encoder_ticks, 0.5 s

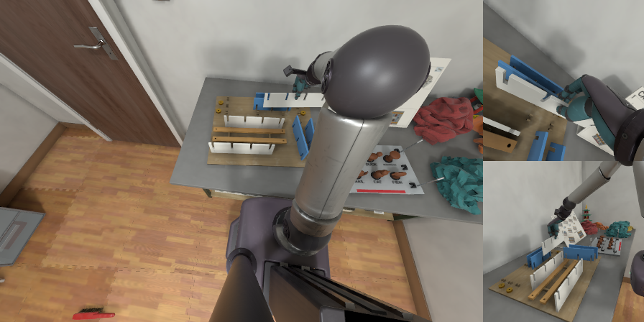R joints -13 25 -20 97 31 25 -31, 616 3 159, 1 0 -100, 100 7 1, 3, tips 15 37 125, 25 55 126, 6 56 125, -10 43 56, -22 42 51. Torso joints 606. Base. Camera 4 163 671, 44 6 -90, 14 -99 0
1899,2329,1816,3150,2398,2333,1695,3,15,37,125,25,55,126,6,56,125,-10,43,56,-22,42,51,606,0,0,2048

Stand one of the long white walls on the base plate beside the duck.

2157,2370,1864,3050,2509,2460,1430,0,17,52,119,22,47,123,6,50,123,-10,43,56,-22,42,51,606,0,0,2048
